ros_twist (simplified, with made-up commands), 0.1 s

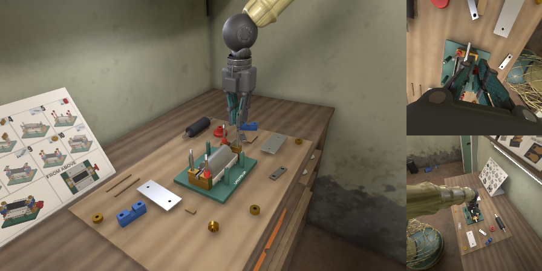R 697 -314 164, 0 0 -100, -98 19 0, 11. Base. Camera 519 302 464, 38 -79 -48, -91 -40 -5

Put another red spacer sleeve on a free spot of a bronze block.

twist: {linear: {x: 0.000, y: -0.002, z: -0.021}, angular: {x: 0.00, y: 0.00, z: 0.00}}
gripper: {position: 0.000}
cmd_vel: {linear: {x: 0.000, y: 0.000}, angular: {z: 0.00}}
